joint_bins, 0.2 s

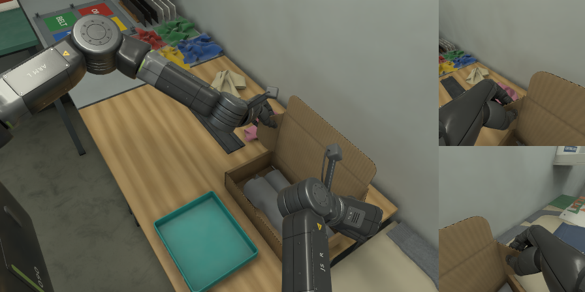R joints 71 32 -74 85 23 -78 127, 665 -190 191, 54 28 -79, 49 -87 3, 0, tips 15 43 122, 20 55 125, 4 56 124, -12 56 121, -28 55 109. L joints 99 19 -119 78 47 -62 150, 677 116 193, 52 -32 -79, -55 -84 -2, 0, tips 14 -43 122, 17 -55 124, 5 -55 123, -12 -54 121, -28 -55 109. Torso joints 378. Base. Camera 204 -342 841, 36 55 -76, 84 -54 0

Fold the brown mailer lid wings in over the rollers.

130 122 125 124 125 116 139 0 128 128 128 128 128 128 128 128 128 128 128 128 128 128 128 127 122 129 125 130 117 135 1 128 128 128 128 128 128 128 128 128 128 128 128 128 128 128 128 128 128 128
